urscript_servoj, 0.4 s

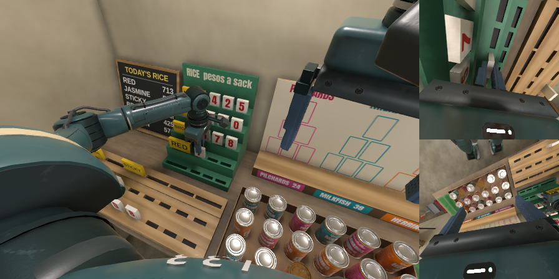R joints 123 16 -81 107 -54 97 -84, 288 3 471, 0 0 -100, 0 100 0, 110. L joints 48 53 -53 87 66 -89 125, 485 354 121, 1 0 -100, -99 -17 -1, 11. Torso joints 490. Base. Head 34 43. Camera 97 47 623, 61 41 -68, 56 -83 0
servoj([2.1449, 0.2743, -1.4098, 1.8670, -0.9452, 1.6856, -1.4657]) # right
rq_move(0) # right
servoj([0.8311, 0.9267, -0.9265, 1.5129, 1.1480, -1.5541, 2.1867]) # left
rq_move(230) # left
set_torso([0.490])
set_base([0.000, 0.000, 0.0000])
set_head([0.5988, 0.7492])

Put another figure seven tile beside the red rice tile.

servoj([0.8316, 0.9247, -0.9282, 1.5105, 1.1467, -1.5552, 2.1866]) # left
rq_move(204) # left
set_head([0.5979, 0.7481])
